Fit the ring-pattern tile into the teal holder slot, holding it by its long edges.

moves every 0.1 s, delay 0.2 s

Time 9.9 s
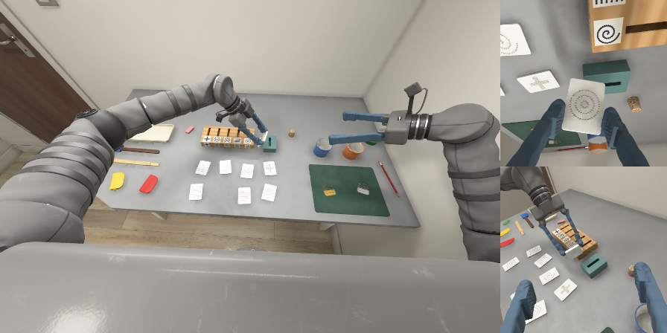C558 R565604351425547547556507582124e628612248 L511642375562578494525487596048e410583322

L516507518490490481500
L512507515491490482500
L509507510492492485500
L505506507494494489500
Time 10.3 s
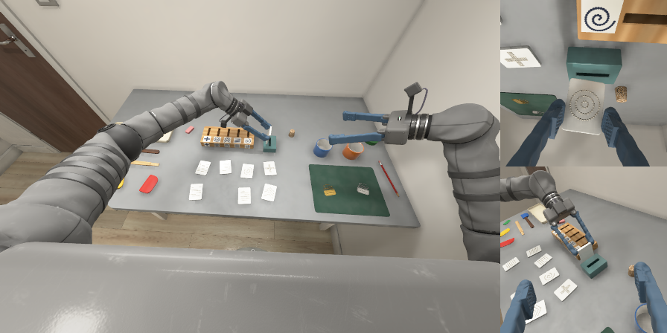C558 R565604351425547547556507582124e628612248 L517643381578562494512495599048e415592320

L503504504496496492500
hold
L501501500499498498500
hold
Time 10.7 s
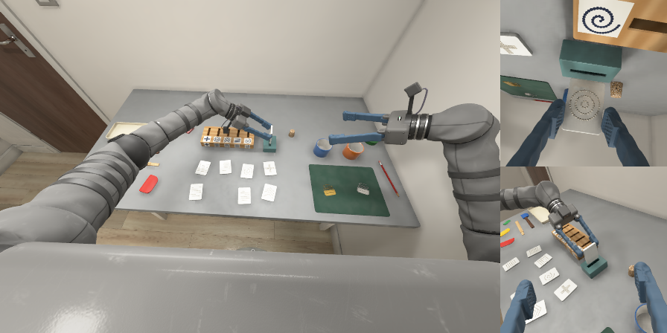C558 R565604351425547547556507582124e628612248 L518645383585553495506499600048e417597318

L500500500
hold
hold
L500501500
L500502499
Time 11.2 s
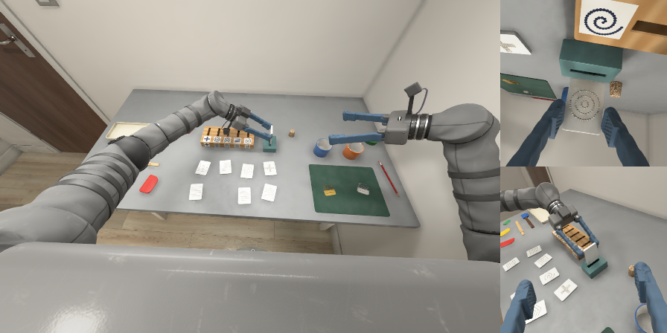C558 R565604351425547547556507582124e628612248 L518645383585553496505499600048e417598317

L500505499499501500500
L499507499
L499509499
L500511500
L500512500
